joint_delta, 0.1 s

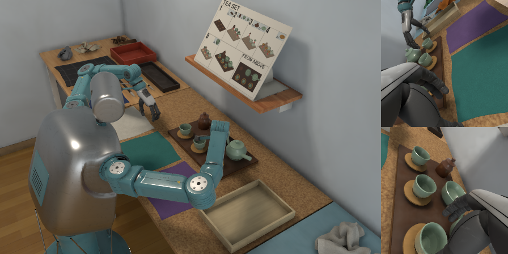R joints 126 58 -87 104 101 -65 -3, 605 -216 92, 0 0 -100, 65 76 0, 81, tips 15 -1 125, 21 95 126, 4 95 126. L joints 122 62 -76 126 109 -69 -4, 479 159 107, 0 1 -100, -34 94 1, 55, tips 15 -12 124, 21 -82 126, 4 -83 125. Torso joints 57. Base. Camera -155 -1162 1098, 45 67 -59, 84 -55 1

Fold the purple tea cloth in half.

R509496508492508485500501t500499500i500500500m500500500 L500500500500500500500501t500500500i500500500m500500500 B500500500
